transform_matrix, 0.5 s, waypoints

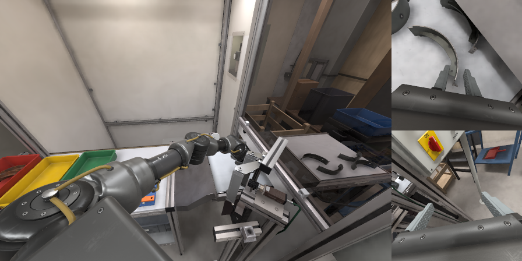R 292 -393 70, 86 1 -50, -14 -96 -25, 110. L 770 124 25, 54 -8 -84, -14 -99 0, 33. Base. Head 34 36. Camera 122 50 695, 67 46 -58, 56 -83 0
right matrix: 0.484 -0.137 0.864 0.292 -0.287 -0.958 0.009 -0.393 0.827 -0.252 -0.503 0.070; gripper: 0.110
left matrix: 0.830 -0.138 0.541 0.770 -0.114 -0.990 -0.078 0.124 0.547 0.003 -0.837 0.025; gripper: 0.033
base: 0.000 0.000 0.000
head: 0.600 0.620

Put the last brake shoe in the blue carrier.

left matrix: 0.828 -0.138 0.543 0.771 -0.114 -0.990 -0.077 0.123 0.549 0.002 -0.836 0.024; gripper: 0.000
head: 0.598 0.621
